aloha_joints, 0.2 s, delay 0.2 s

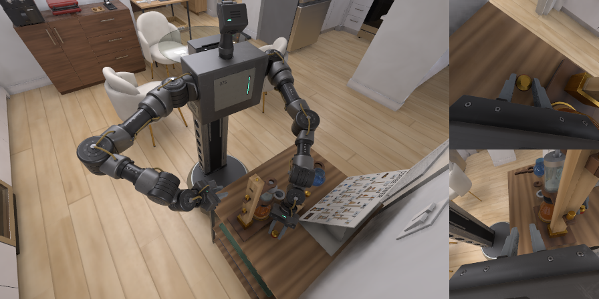R joints 87 65 -99 108 -43 36 -131, 459 -256 209, -8 80 -59, 100 9 -1, 24. L joints 77 -8 -104 41 -38 6 -99, 676 -116 52, 27 -50 -82, -88 -47 0, 34. Torso joints 716. Base. Camera 795 -466 953, -54 34 -77, 52 86 2
[1.339, -0.147, -1.822, 0.714, -0.655, 0.113, -1.721, 0.30, 1.526, 1.139, -1.725, 1.890, -0.743, 0.632, -2.282, 0.22, 0.716, 0.000, 0.000, 0.000]

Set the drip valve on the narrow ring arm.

[1.481, 0.077, -1.737, 1.061, -0.769, 0.056, -1.642, 0.22, 1.526, 1.140, -1.725, 1.891, -0.743, 0.631, -2.282, 0.22, 0.716, 0.000, 0.000, 0.000]
